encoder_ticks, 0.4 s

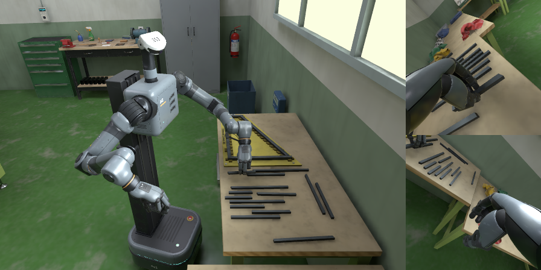R joints -37 35 55 133 79 -82 -21, 300 -518 177, 5 1 -100, 98 18 5, 41, tips 17 18 124, 26 76 125, 6 76 125, -13 41 66. L joints 41 31 -52 101 59 -58 -12, 534 -55 53, 2 -6 -100, -29 95 -6, 5, tips 17 -35 122, 24 -57 125, 6 -57 124, -14 -42 57. Torso joints 706. Base. Camera 713 -1133 909, -29 81 -51, 95 31 -4
1623,2451,2668,3562,2942,1110,1804,41,17,18,124,26,76,125,6,76,125,-13,41,66,2509,2401,1452,3197,2723,1391,1909,5,17,-35,122,24,-57,125,6,-57,124,-14,-42,57,706,0,0,2048

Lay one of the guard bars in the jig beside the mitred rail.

1621,2448,2667,3562,2941,1112,1802,42,16,17,123,26,76,125,6,76,125,-13,41,66,2371,2488,1513,3375,2506,1352,2176,0,22,-68,105,22,-38,116,6,-40,115,-13,-42,57,708,0,0,2048
